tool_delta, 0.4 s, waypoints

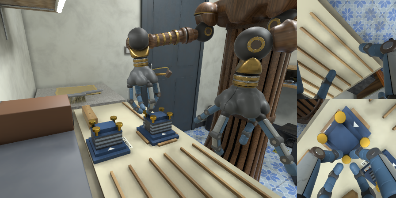R -7 258 671, 12 99 -3, -88 9 -46, 30, tips 0 -25 179, 24 -1 179, 0 25 179, -25 0 178. L 255 276 435, 0 100 0, 87 0 49, 88, tips 0 54 179, 146 0 158, 0 -54 179, -146 0 157. Camera 391, 1 31 95, 100 -2 0

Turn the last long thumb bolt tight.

R497500506500500500496t500503500i497500500m500496500r502500501 L500500500500500500499t500500500i501500500m500500500r500500501
